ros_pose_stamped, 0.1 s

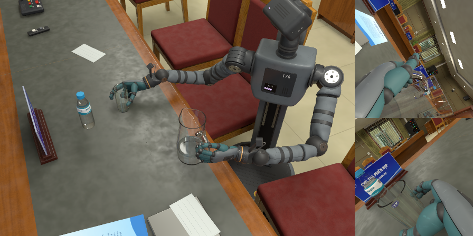R 295 -648 55, 93 -17 -34, -18 -98 1, 78, tips 15 0 124, 23 93 125, 6 94 125, -10 40 66, -22 39 60. L 462 -209 156, -38 -90 20, -91 40 5, 0, tips 65 -96 79, 22 -66 96, 5 -68 102, -12 -63 96, -32 -69 91. Camera 1260 13 1101, -65 -26 -72, -36 93 -1
right_pose: {position: {x: 0.2952, y: -0.6478, z: 0.0546}, orientation: {x: 0.815, y: -0.071, z: 0.572, w: 0.053}}
right_gripper: {position: 0.0782}
right_thumb: {thumb_x: 0.0150, thumb_y: 0.0002, thumb_z: 0.1242}
right_index: {index_x: 0.0233, index_y: 0.0926, index_z: 0.1251}
right_middle: {middle_x: 0.0059, middle_y: 0.0943, middle_z: 0.1250}
right_ring: {ring_x: -0.0102, ring_y: 0.0403, ring_z: 0.0663}
right_little: {little_x: -0.0217, little_y: 0.0387, little_z: 0.0599}
left_pose: {position: {x: 0.4623, y: -0.2088, z: 0.1556}, orientation: {x: 0.362, y: -0.518, z: 0.411, w: 0.657}}
left_gripper: {position: 0.0000}
left_thumb: {thumb_x: 0.0645, thumb_y: -0.0957, thumb_z: 0.0793}
left_index: {index_x: 0.0222, index_y: -0.0655, index_z: 0.0964}
left_middle: {middle_x: 0.0045, middle_y: -0.0680, middle_z: 0.1019}
left_ring: {ring_x: -0.0123, ring_y: -0.0630, ring_z: 0.0964}
left_little: {little_x: -0.0320, little_y: -0.0693, little_z: 0.0910}

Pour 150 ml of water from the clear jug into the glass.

right_pose: {position: {x: 0.2952, y: -0.6478, z: 0.0543}, orientation: {x: 0.815, y: -0.071, z: 0.572, w: 0.053}}
right_gripper: {position: 0.0678}
right_thumb: {thumb_x: 0.0149, thumb_y: 0.0062, thumb_z: 0.1242}
right_index: {index_x: 0.0233, index_y: 0.0866, index_z: 0.1251}
right_middle: {middle_x: 0.0059, middle_y: 0.0893, middle_z: 0.1250}
right_ring: {ring_x: -0.0103, ring_y: 0.0404, ring_z: 0.0669}
right_little: {little_x: -0.0211, little_y: 0.0392, little_z: 0.0604}
left_pose: {position: {x: 0.4623, y: -0.2090, z: 0.1553}, orientation: {x: 0.363, y: -0.517, z: 0.410, w: 0.658}}
left_thumb: {thumb_x: 0.0637, thumb_y: -0.0957, thumb_z: 0.0800}
left_index: {index_x: 0.0222, index_y: -0.0575, index_z: 0.0864}
left_middle: {middle_x: 0.0045, middle_y: -0.0590, middle_z: 0.0909}
left_ring: {ring_x: -0.0123, ring_y: -0.0540, ring_z: 0.0864}
left_little: {little_x: -0.0322, little_y: -0.0684, little_z: 0.0916}
